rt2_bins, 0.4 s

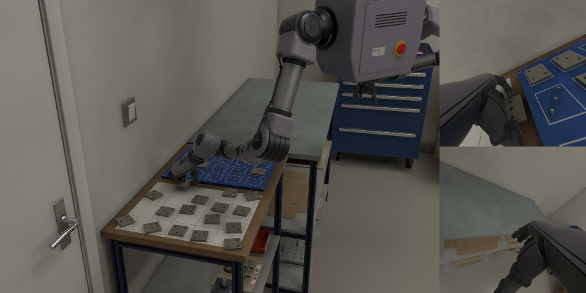R 362 -402 196, 0 0 -100, 100 0 0, 96, tips 15 -12 123, 26 105 124, 5 106 125, -16 106 122, -40 102 103. L 362 486 8, 11 -11 -99, -60 -80 2, 27, tips 13 -18 109, 24 -75 110, 5 -44 67, -11 -40 59, -27 -38 54. Base. Camera -1032 1054 809, 82 -42 -40, -47 -88 -2

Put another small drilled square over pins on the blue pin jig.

0 128 128 128 128 128 128 0 128 128 128 128 128 128 128 128 128 128 128 128 128 128 128 145 109 148 128 128 128 223 128 133 129 128 124 130 128 128 126 128 127 126 128 127 126 128 128 128
